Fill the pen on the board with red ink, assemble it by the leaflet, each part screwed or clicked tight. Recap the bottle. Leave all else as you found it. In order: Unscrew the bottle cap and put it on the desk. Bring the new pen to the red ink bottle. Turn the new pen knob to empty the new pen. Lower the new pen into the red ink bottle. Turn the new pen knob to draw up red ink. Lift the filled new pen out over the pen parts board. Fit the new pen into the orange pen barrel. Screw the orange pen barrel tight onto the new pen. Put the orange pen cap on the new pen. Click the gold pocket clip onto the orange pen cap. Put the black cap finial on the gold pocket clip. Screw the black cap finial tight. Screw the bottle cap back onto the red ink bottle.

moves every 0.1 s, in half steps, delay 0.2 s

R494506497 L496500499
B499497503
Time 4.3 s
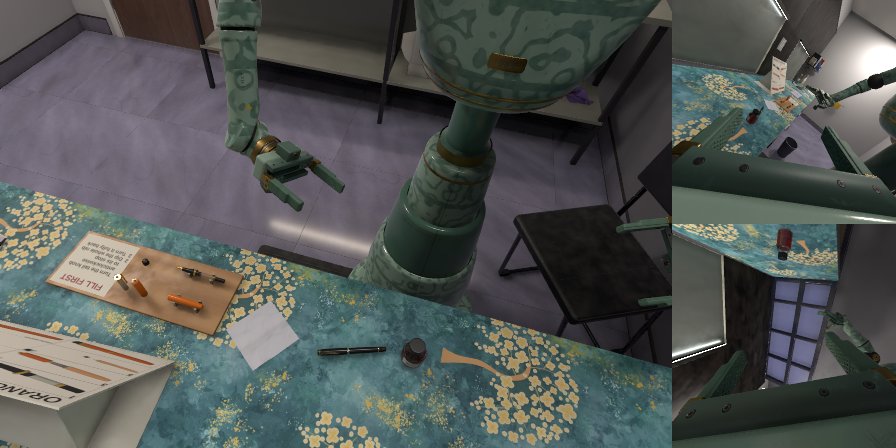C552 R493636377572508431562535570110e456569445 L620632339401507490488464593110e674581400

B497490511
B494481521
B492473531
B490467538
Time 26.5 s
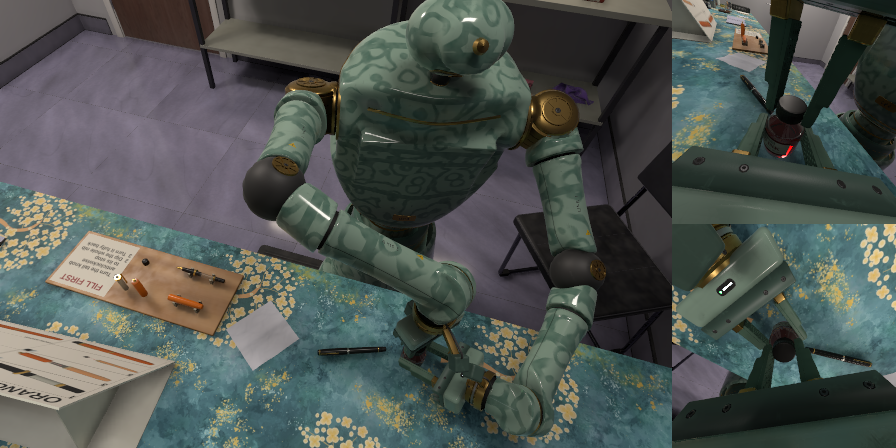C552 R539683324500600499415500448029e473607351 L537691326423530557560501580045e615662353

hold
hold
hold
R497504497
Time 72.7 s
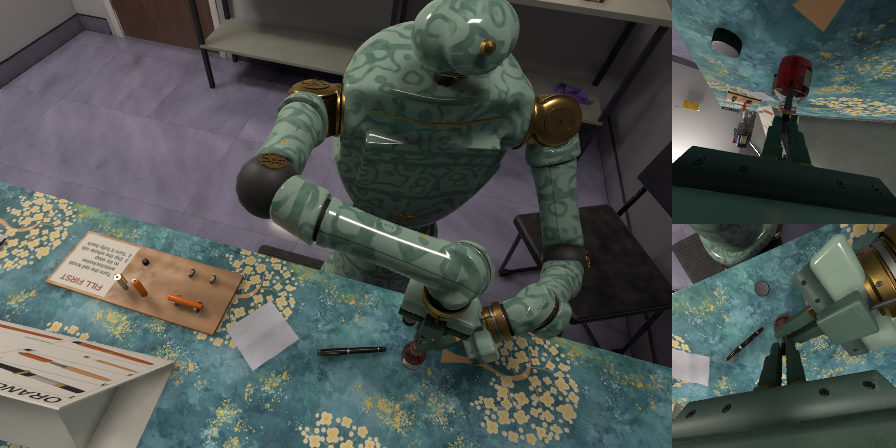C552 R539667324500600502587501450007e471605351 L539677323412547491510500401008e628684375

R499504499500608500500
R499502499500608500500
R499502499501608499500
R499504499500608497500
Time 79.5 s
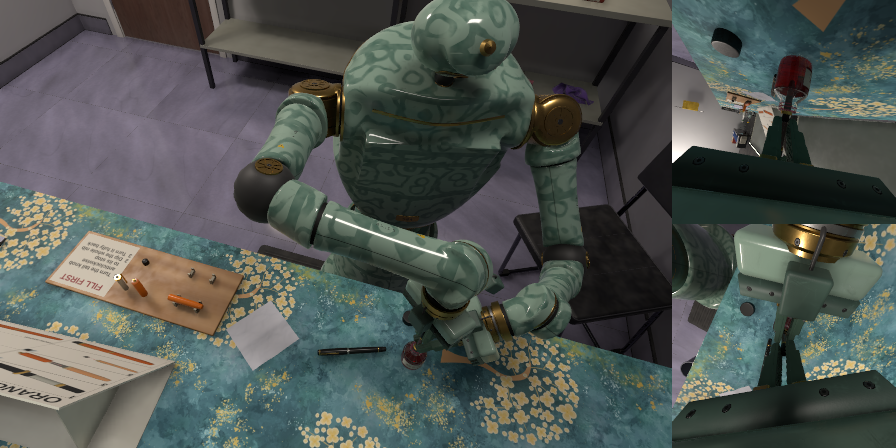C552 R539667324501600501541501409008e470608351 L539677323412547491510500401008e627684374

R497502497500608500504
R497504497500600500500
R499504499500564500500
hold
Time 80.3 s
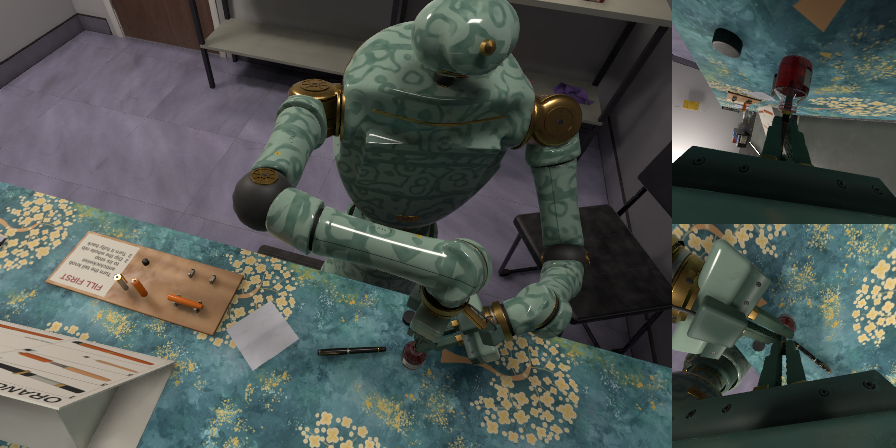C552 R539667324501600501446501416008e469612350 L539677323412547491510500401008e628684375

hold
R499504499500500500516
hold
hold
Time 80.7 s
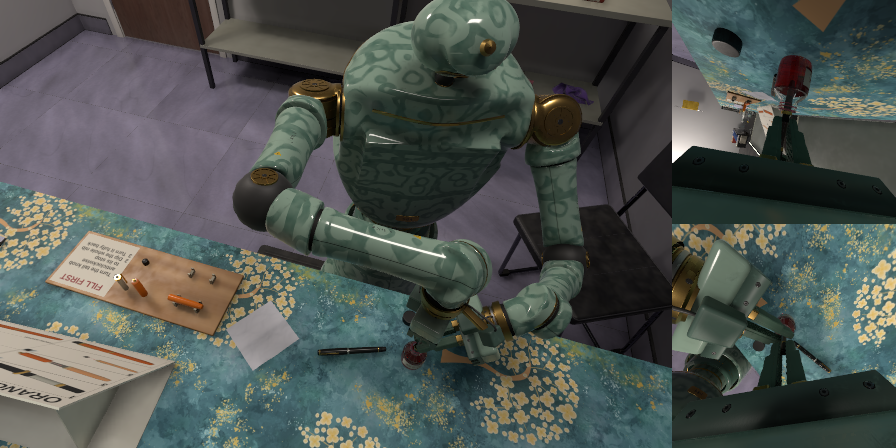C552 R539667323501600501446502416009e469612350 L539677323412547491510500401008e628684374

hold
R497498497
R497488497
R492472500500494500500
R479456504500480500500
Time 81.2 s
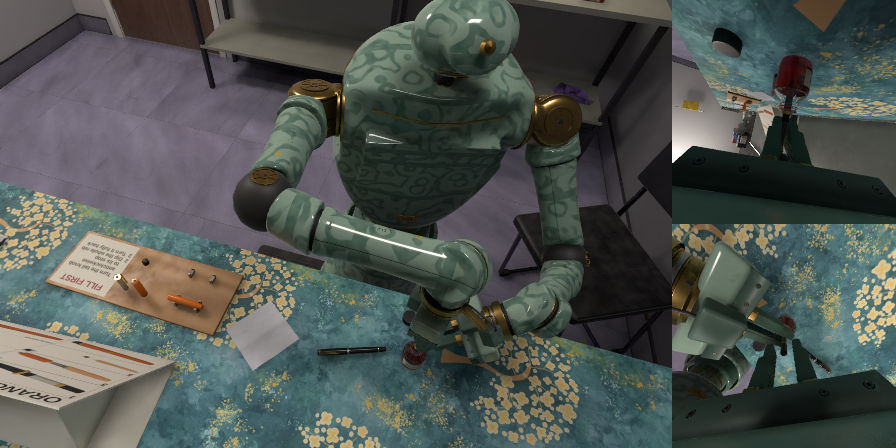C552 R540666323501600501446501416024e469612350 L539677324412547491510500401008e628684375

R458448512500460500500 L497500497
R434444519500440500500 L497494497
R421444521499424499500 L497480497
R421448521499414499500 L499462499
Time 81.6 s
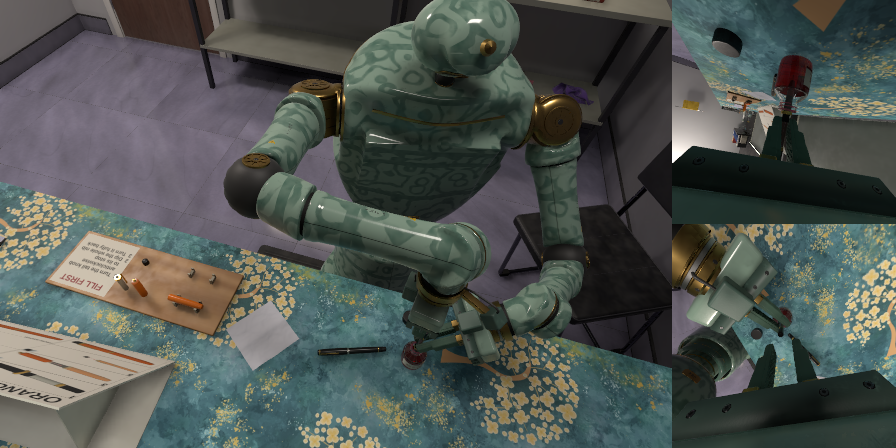C552 R535657325501600501460501408024e465605353 L539676323412547491510500401008e628684374

R437460516497408494500 L499450499
R458476506494404489500 L497442497499502499500
R472488500491402486500 L494446497486508500500
R480492500489400483500 L493460499469518503500
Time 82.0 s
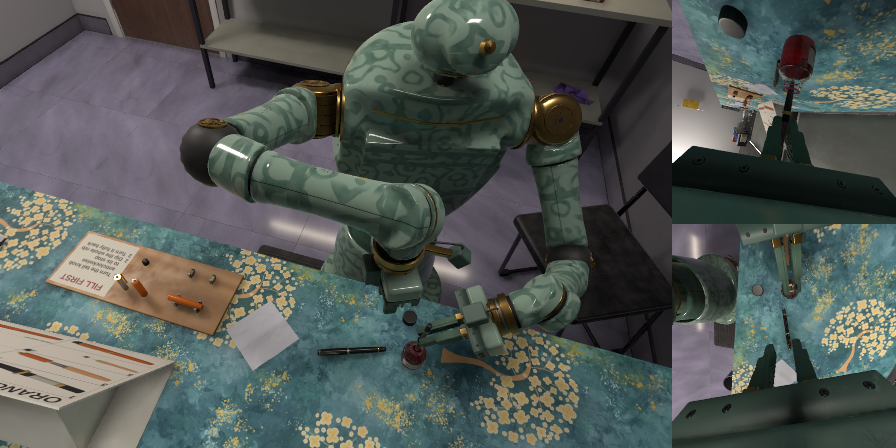C552 R520645330504600499522498403024e450598361 L539668324412547491510500401008e628680371

R484496499484400482500 L493478499446532503500
R484496496480402483500 L492496500424542504500
R484496496476402485500 L490504499410546507500
R486496497472402483500e479504516 L492506500405548508500e524504515
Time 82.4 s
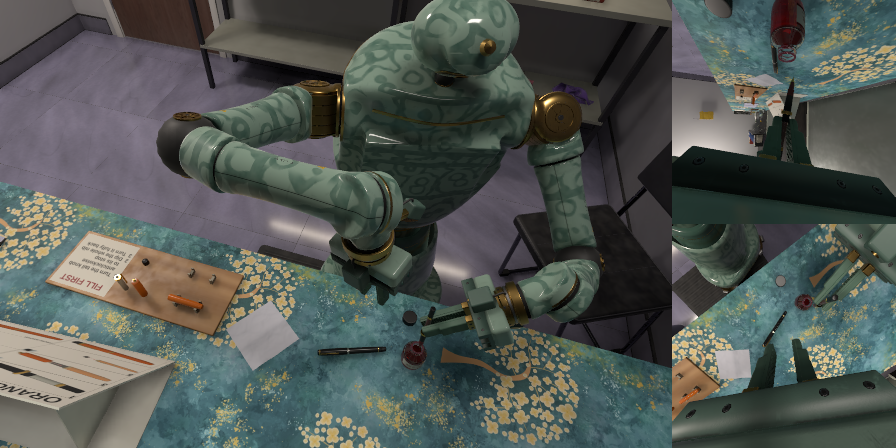C552 R515642330518598498582484445024e440601366 L538659324411544492496475403008e628675366

R486494497469402483500 L492506500403546508500
R483494497464404485500 L490508499404542510500
R486496497460406483500 L490508499403540511500
R486496497456408485500 L490508499400538511500
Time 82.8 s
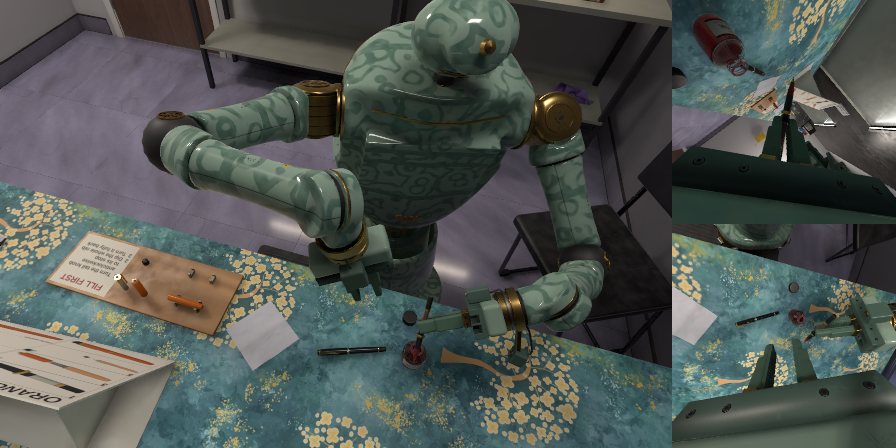C552 R512641330533594496593468519024e433604371 L536659324407535496471419449008e631675367

R483494497455410486500 L492508500398536512500e514512520
R483494497452412486500 L492506500400534514500e512516520
R493500496453424488500 L490506499400530517500
R507506493462440491500 L490508499397528517500
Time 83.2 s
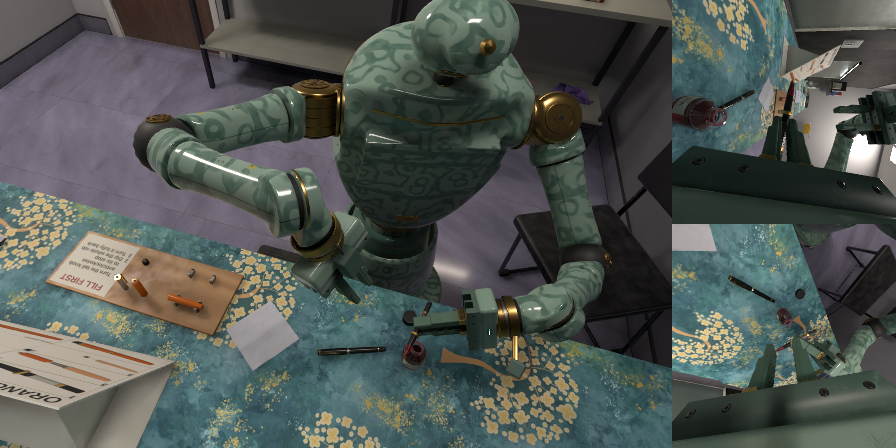C552 R509639330547588494551478583024e426610377 L535660325404526501475408529008e632676369

R524514490476460493500 L492508500398526518500
R541526487489482497500 L493506501401522518500
R548532485496496499500 L493506499415518515500
R551534485 L494506497439512511500
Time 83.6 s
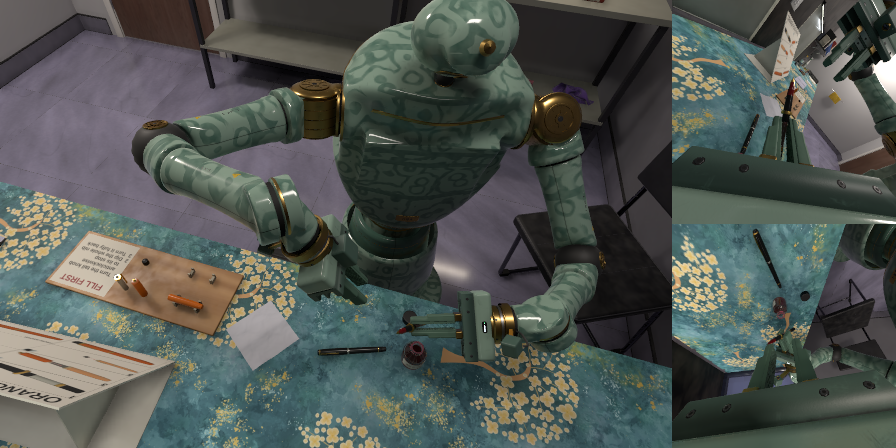C552 R511639329557582494507503600024e425614377 L533661325402517505497454589008e630678370

R544536487 L496504499465506507500
R535538490e529500470
R525534494e527496476 L497504497497502500500
R516526496
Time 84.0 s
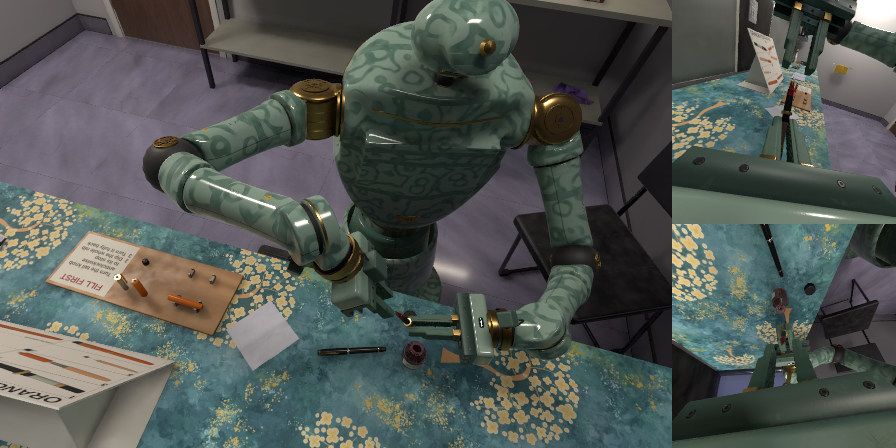C552 R522646327557582493505504600024e430616371 L533661325401511508508501600008e629680371

R506516494
R500508497
R497504497 L499502499
hold
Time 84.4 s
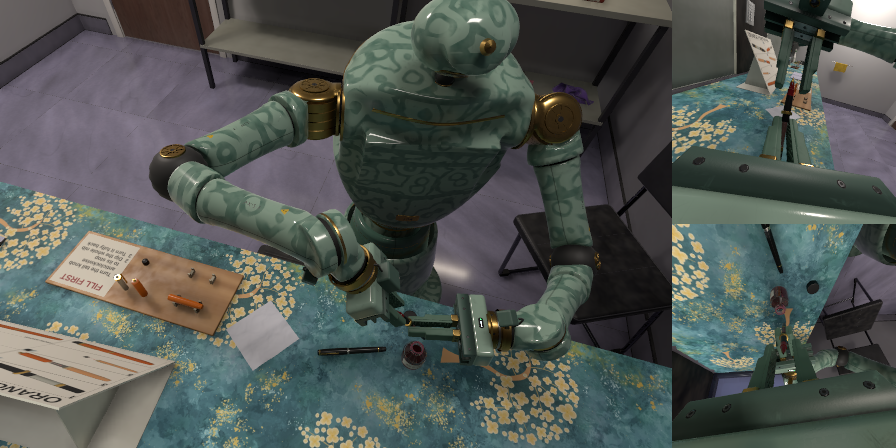C552 R527651326557582493505504600024e433618368 L533661325401511508509502600008e629679371

hold
B500499500
B498494500
B495488500
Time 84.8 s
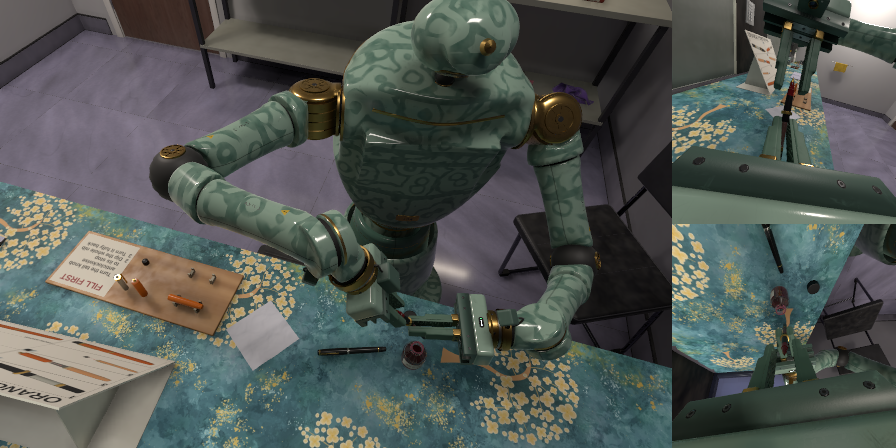C552 R527652326557582493506505600024e433618368 L533661326401511508509502600008e629679371

B493482499
B492476499
B490470499
B487465499
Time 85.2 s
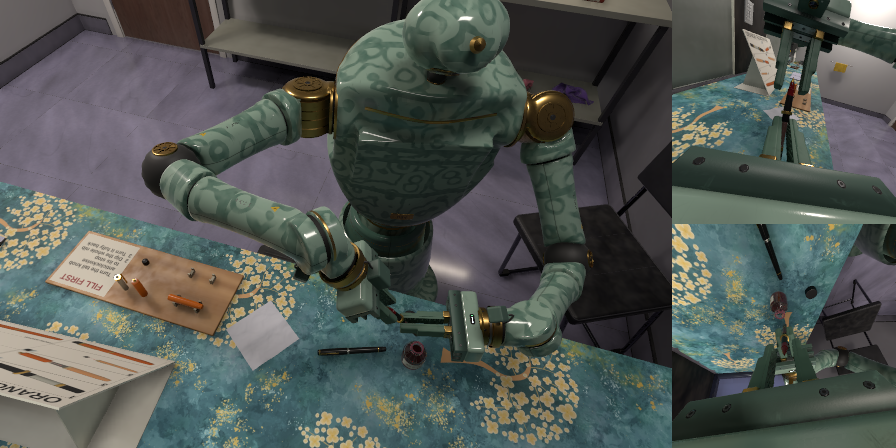C552 R522652328557582493506505600024e428618370 L528661327401511508509502600008e624679372

B485460499
L496502499 B484456499
B483453499
B482450499
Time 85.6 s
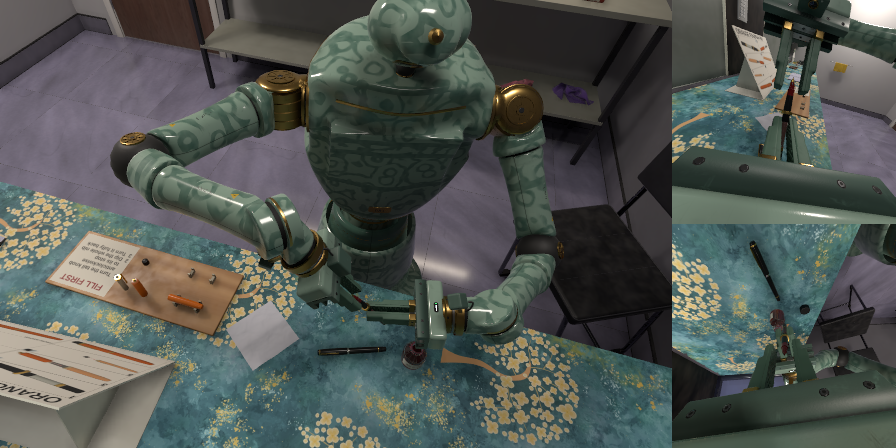C552 R506651334557582493506505600024e413618376 L513661333401511509509502600008e609679378

B481447499
B480445499
B480445498
B480444497
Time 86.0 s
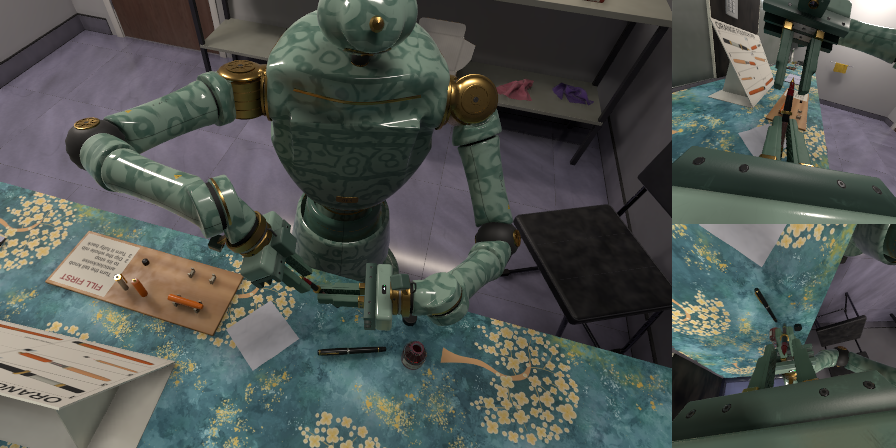C552 R484652342557582493506505600024e390618385 L490661342401511509509502600008e587679386

B480445499
B480446499
B481447498
B482449498
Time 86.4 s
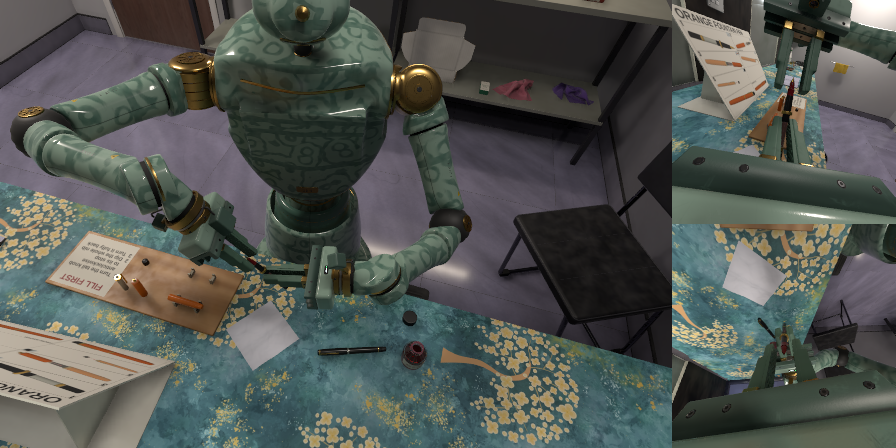C552 R459652352557582492507505600024e367617394 L466661352401511509510502600008e564680397

B483453499
B484456499
B486461499
B488465499
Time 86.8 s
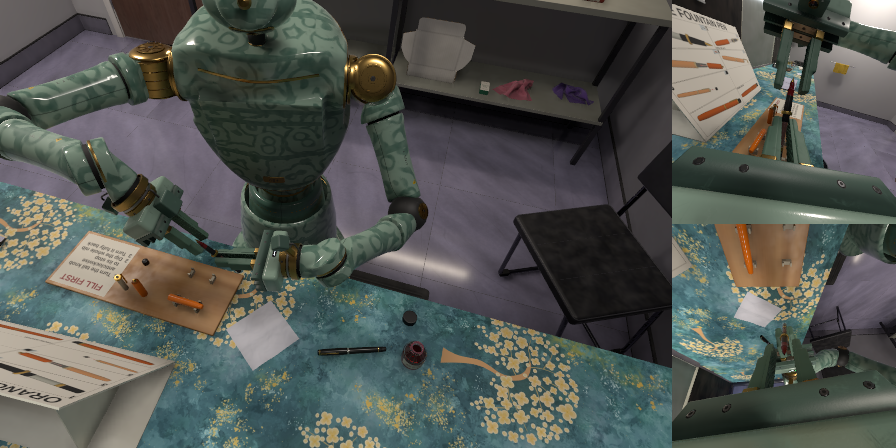C552 R435652361557582492507504600024e344617404 L442662361401511510510502599008e541680406

B489470500
B491476500
B493482499
B496488499
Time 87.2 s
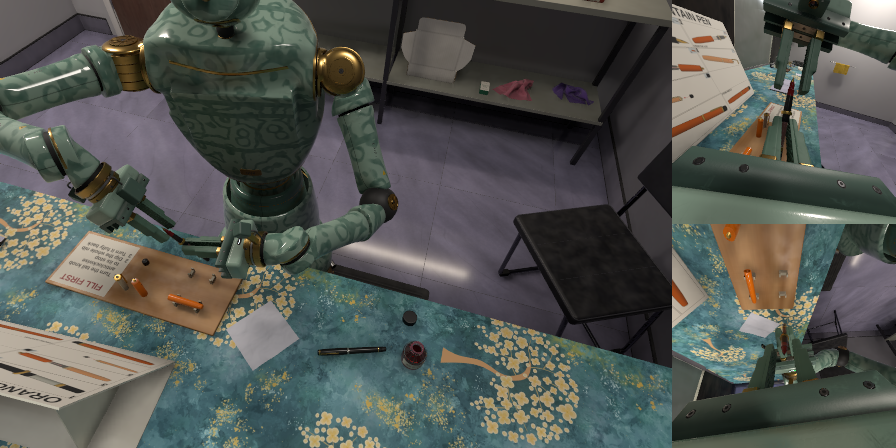C552 R419652367557582492507504600024e328617411 L426662367401511510510502599008e525680412

B498494500
hold
hold
hold
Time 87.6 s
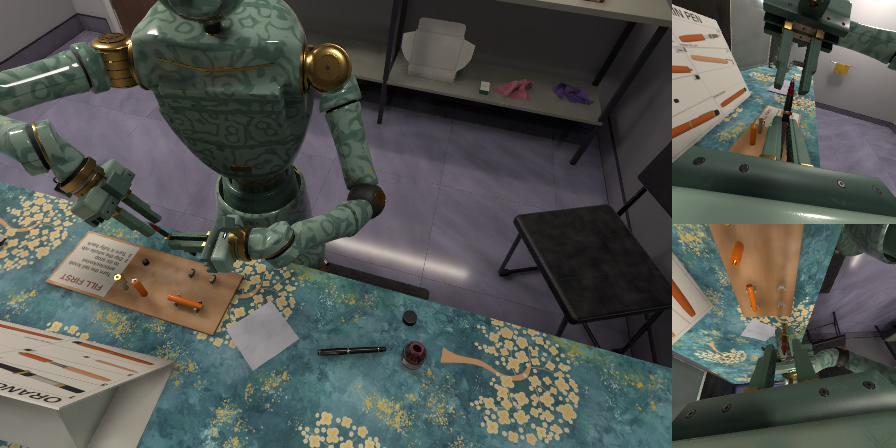C552 R413652370557582492508504600024e323617413 L420662369401511510511502599008e520680414

hold
R501500501
R504504501
R507510501
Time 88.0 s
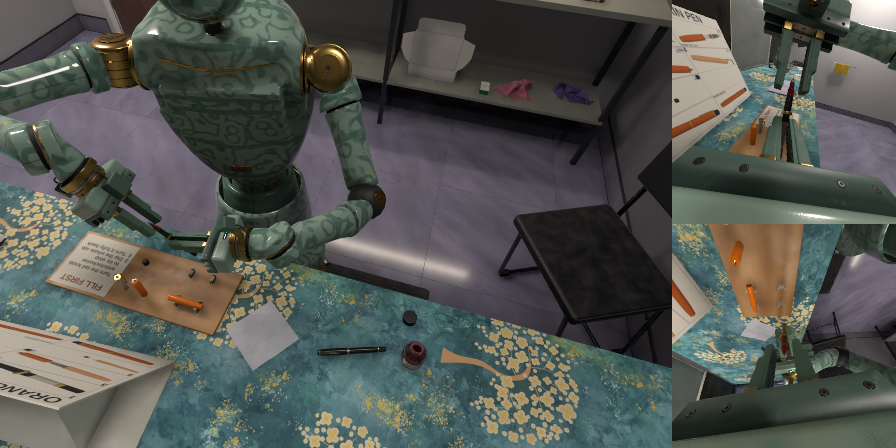C552 R414652370557582492508504600024e323617413 L420662369401511510511502599008e520680414

R510514501
R511516500
R511516500
R508512500
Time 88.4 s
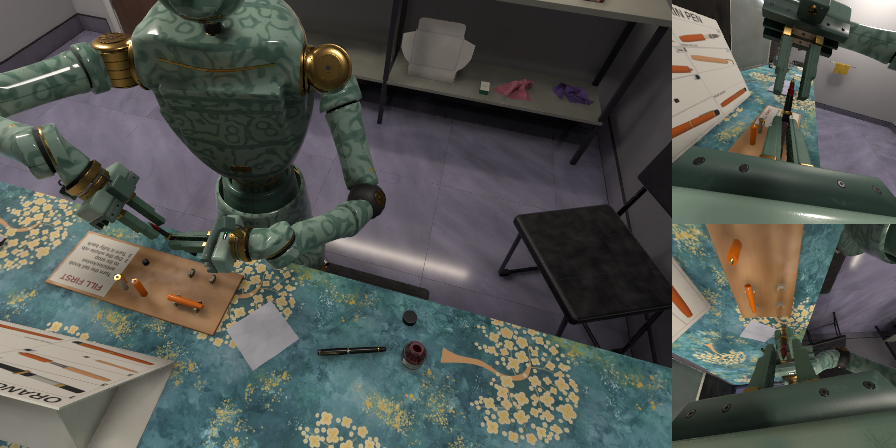C552 R415654370557582492508504600024e323618412 L420662369401511510511502599008e520680414

R506506500
R504502501
R501500501
hold
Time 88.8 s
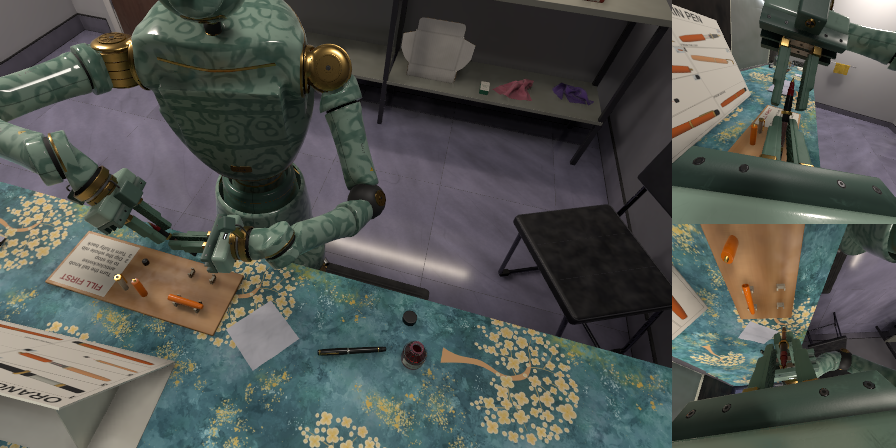C552 R417657369557582492508504600024e325619411 L420662369401511510511502599008e520680414

R499498501500500500484
hold
hold
hold
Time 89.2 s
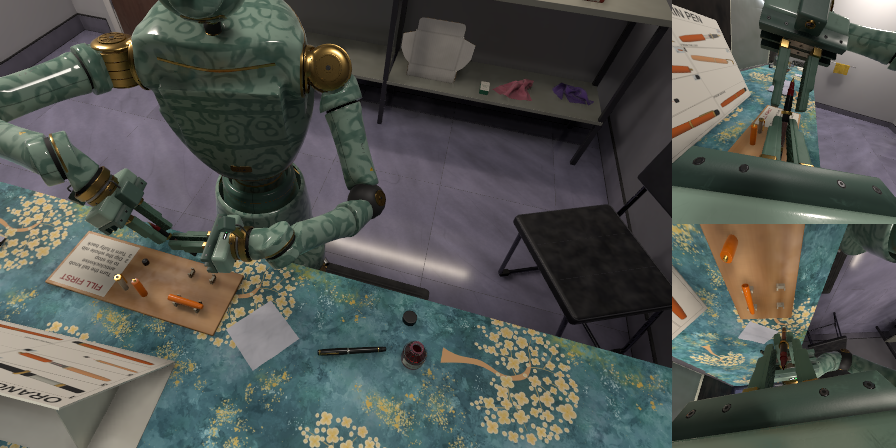C552 R417657369557582492508504600018e325619411 L420662369401511510511502599008e520680414

hold
R501500501500500500497
R501500501500498500504
hold
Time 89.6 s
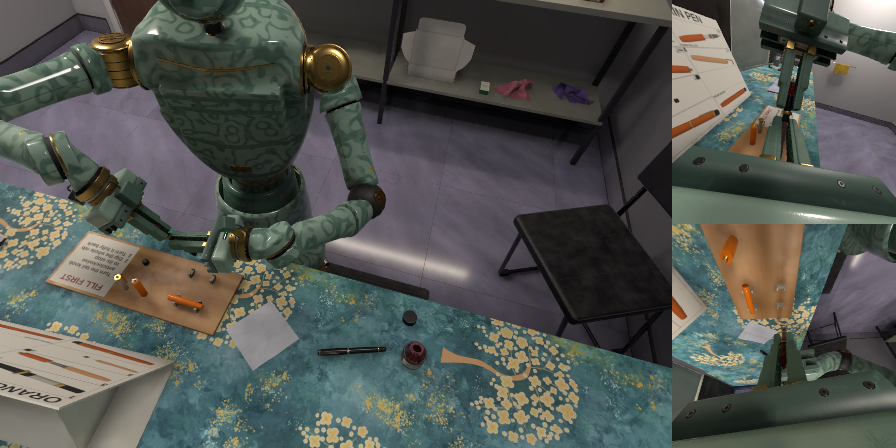C552 R417657369557582492508504600009e325619411 L420662369401511510511502599008e520680414

hold
hold
hold
hold
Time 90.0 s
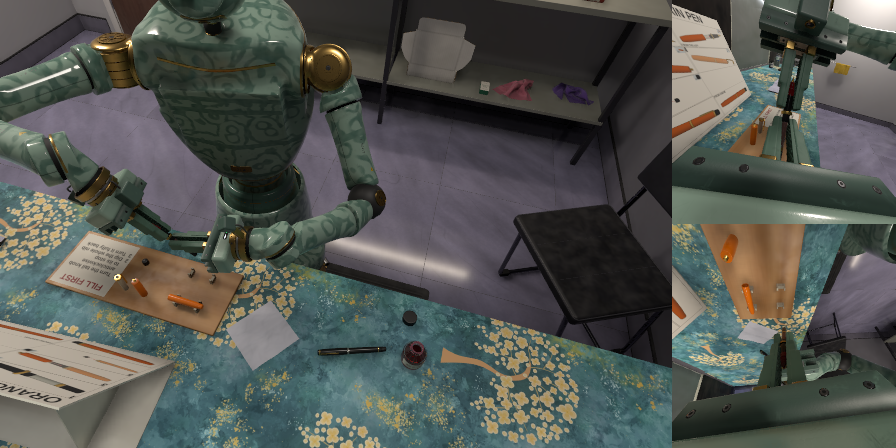C552 R417657369557582493507504600008e325619411 L420662369401511510510502599008e520680414

hold
L499498501500500500520
hold
hold
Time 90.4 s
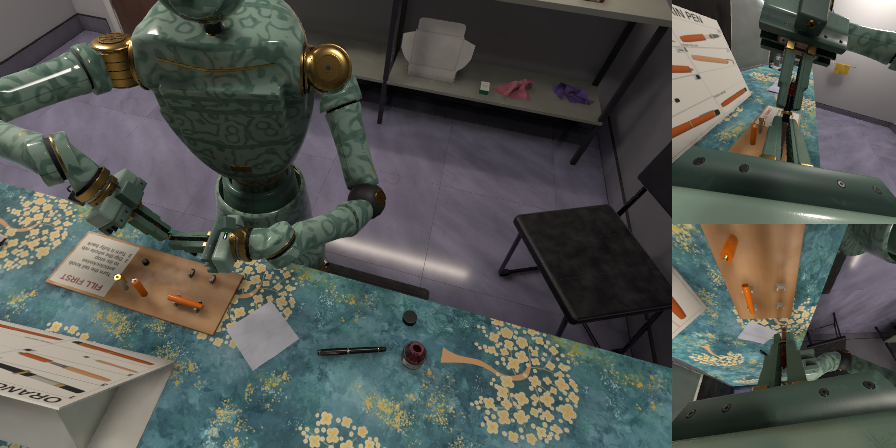C552 R417657369557582493507504600008e325619411 L420662369401511510510502599008e520680414

hold
R496498501 L506498500
R490498502 L514498500
R484498502 L524498498499500499500
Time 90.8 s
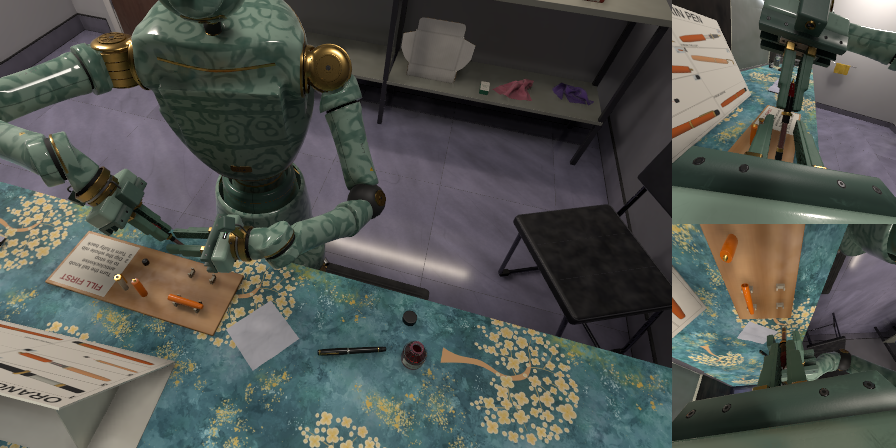C552 R417657369557582493507504600008e325619411 L420662369401511510510502599028e520680414

R479498502497496500500 L534498494499502496500
R477492497493488501500 L535504487497504486500
R483484492487480502500 L522512480495504473500
R489480486483476503500 L508520474494506463500
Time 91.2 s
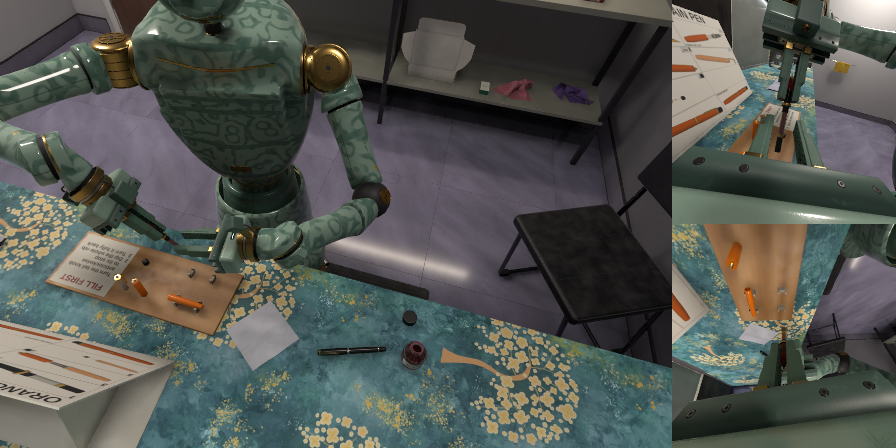C552 R414657369557582492506505600008e323619413 L425662368401513510511502599028e523678414

R490478485480474503500 L501526470491508458500
R493476485480472503500 L500528469491508455500
R494476486482472502500 L500528469491508452500
R493476485480472503500 L500528469491508452500
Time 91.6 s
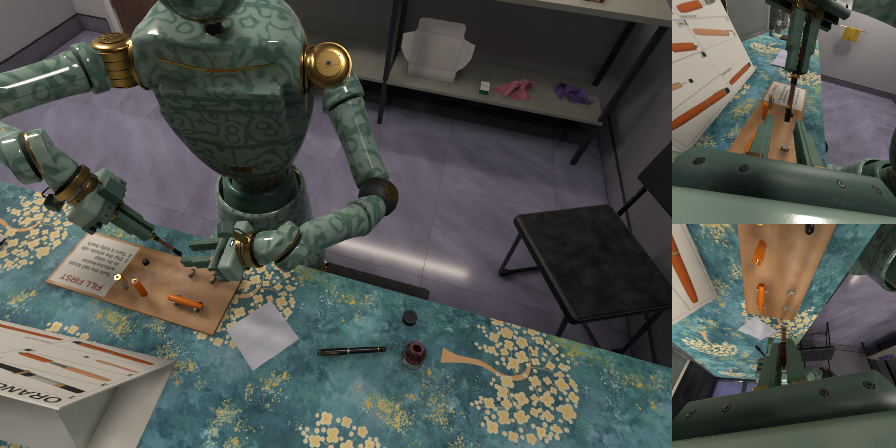C552 R411653367557582493488517598008e322618413 L428666363408538514516503599028e525667405

R493476485480472503500 L501526467490508453500
R493476485482472502500 L502524469491508455500
R494478486482474502500 L501524470490508456500
R496482487484478502500 L498528476491506463500
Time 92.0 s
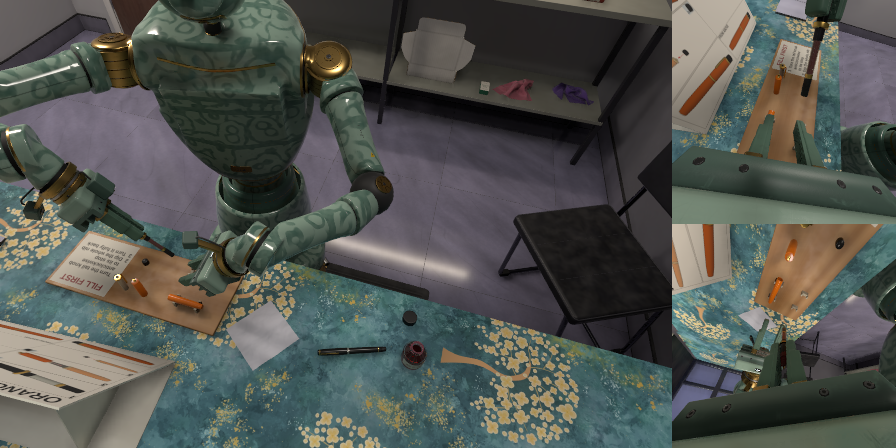C552 R409648363557582493467531589008e324615412 L428672355428568516524502597028e518651395

R497486492489486503500 L496532484494504475500
R499492496493492501500 L491536494497502486500
L487538502
L489534506
